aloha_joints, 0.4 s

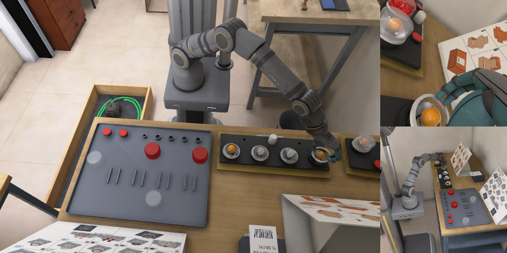R joints -55 40 -5 70 9 28 -7, 435 493 961, 6 7 -100, 60 79 9, 42, tips 12 11 104, 21 65 105, 5 68 105. Torso joints 513. Base. Camera 871 110 1735, -55 -8 -83, -10 99 -3
[-0.953, 0.696, -0.095, 1.227, 0.152, 0.488, -0.122, 0.53, 0.012, 0.011, 0.104, 0.021, 0.065, 0.105, 0.005, 0.068, 0.105, 0.513, 0.000, 0.000, 0.000]

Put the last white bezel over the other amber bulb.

[-0.951, 0.718, -0.092, 1.219, 0.152, 0.483, -0.125, 0.34, 0.014, 0.031, 0.100, 0.019, 0.055, 0.103, 0.005, 0.059, 0.104, 0.513, 0.000, 0.000, 0.000]
